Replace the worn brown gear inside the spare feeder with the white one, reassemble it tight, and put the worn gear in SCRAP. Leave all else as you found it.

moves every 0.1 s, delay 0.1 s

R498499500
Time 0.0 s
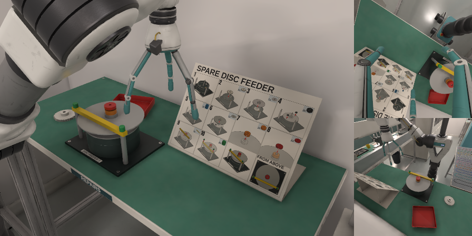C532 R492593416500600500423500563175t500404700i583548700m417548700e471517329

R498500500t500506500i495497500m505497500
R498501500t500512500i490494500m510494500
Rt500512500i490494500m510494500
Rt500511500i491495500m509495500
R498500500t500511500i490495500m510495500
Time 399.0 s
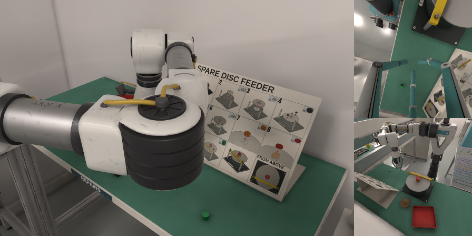C532 R483628414499600500578500563031t500478700i519511700m481511699e492557324

R548527458500504499500
R547526458500505499500
R546524459500505499500
R542523462500504499500
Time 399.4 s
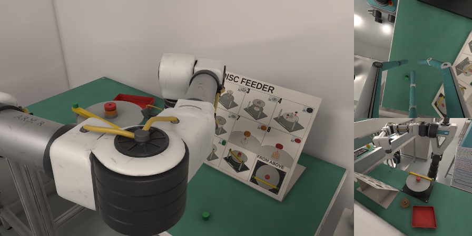C532 R501639398499600500581500559031t500478700i519511700m481511699e486560310

R536520468500504500500
R529516473500504500500
R521511481500505499500
R514507487500504499500
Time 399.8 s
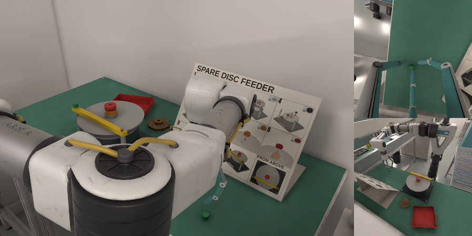C532 R513646387499600500583501555031t500478700i519511700m481511699e483561304

R507503493500503499500
hold
hold
hold
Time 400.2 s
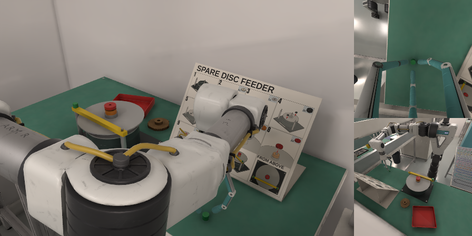C532 R518648383500600500586500551031t500478700i519511700m481511699e482561303

hold
R498505500
R498511500
R499516500
R499516500
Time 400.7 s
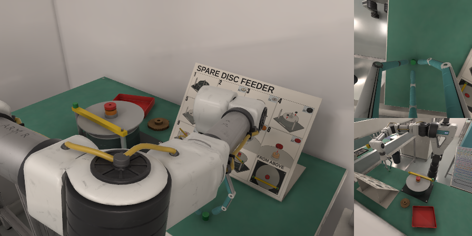C532 R518649383500600500586500551031t500478700i519511700m481511699e482561303

R499514500
R498511500t500503500i497498500m502499500
R498507500t500509500i493495500m507496500
R498504500t500502500i498499500m502499500
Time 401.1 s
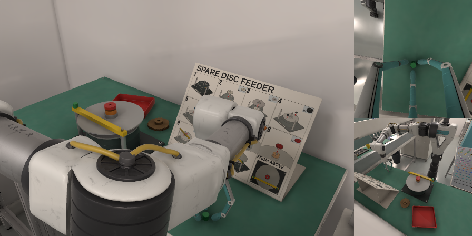C532 R518656383500600500586500551030t500478700i518511700m481511699e482562304

Rt500506498i493496498m507496498
R499500500t500503500i498499500m502499500
Rt500504500i496498500m503498500
Rt500499500i499499500m500500501
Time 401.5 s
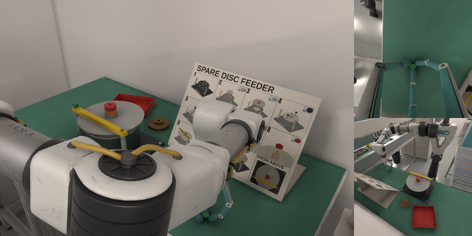C532 R518657383500600500586500551016t500486699i512507699m487507699e483562304

Rt500503498i494496497m506497498
hold
R498496500i496498498m504497498
R498492500
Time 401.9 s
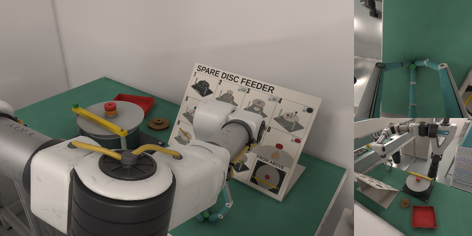C532 R518657383500600500586500551015t500486699i511506699m488507699e483562304

R495485503t500503500
R491478507m504498499
R481471516
R470467526
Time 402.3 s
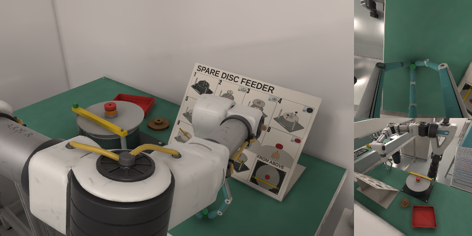C532 R517653384500600500586500551015t500486699i511507698m488507699e482562304

R460465534
R454465539
R452464541t500504498i496497499m505497498
R451464541
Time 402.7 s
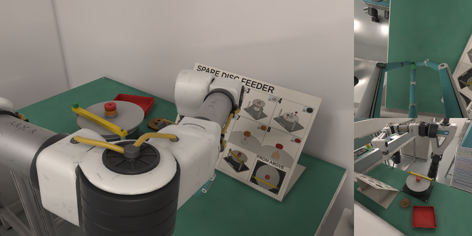C532 R507643394500600500586500551015t500486699i511507698m488507699e485561308

R452464541
R452465541e516493538
R452465541e516489543
R451465541
